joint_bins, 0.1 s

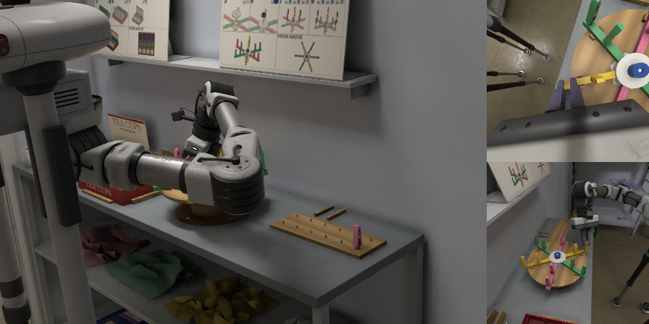R joints 75 83 -77 134 -66 91 -58, 538 22 139, -19 36 -91, 88 48 1, 11. Torso joints 609. Base. Camera -351 -1126 642, 65 70 -31, 71 -70 -7

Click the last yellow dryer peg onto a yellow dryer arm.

128 128 128 128 128 128 128 60 128 128 128 128
